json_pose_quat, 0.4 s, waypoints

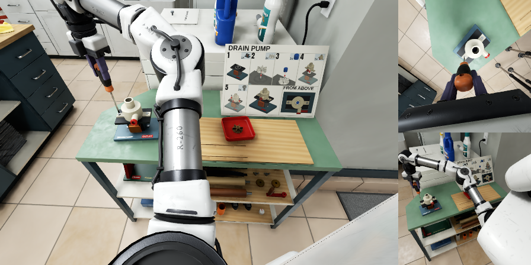R 861 39 273, -1 1 -100, -82 -57 0, 31. Base. Head -24 48. Camera 242 -31 591, 61 -27 -74, -40 -92 0
{"arm": {"position": [0.861, 0.039, 0.273], "rotation": [0.005, -0.885, 0.466, 0.007], "gripper": 0.031}, "base": [0.000, 0.000, 0.000], "head": [-0.412, 0.838]}

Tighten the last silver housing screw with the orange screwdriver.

{"arm": {"position": [0.858, 0.034, 0.272], "rotation": [0.009, -1.000, -0.011, 0.006], "gripper": 0.022}}
